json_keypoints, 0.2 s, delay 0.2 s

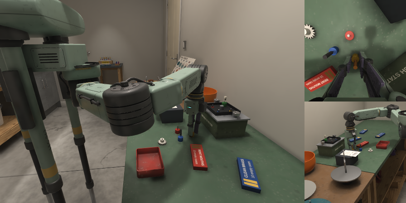R 657 -43 30, 0 0 -100, 71 71 0, 21. Base. Camera 431 -610 382, 9 93 -35, 99 -10 -2
{"arm": {"points": [657.5, -42.5, 150.4, 642.6, -57.3, 30.5, 671.6, -28.3, 30.3]}, "base": [0.0, 0.0, 0.000]}

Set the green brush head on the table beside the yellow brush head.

{"arm": {"points": [657.2, -42.6, 148.7, 639.3, -60.7, 28.8, 675.0, -24.8, 28.7]}, "base": [-0.1, 0.0, 0.000]}
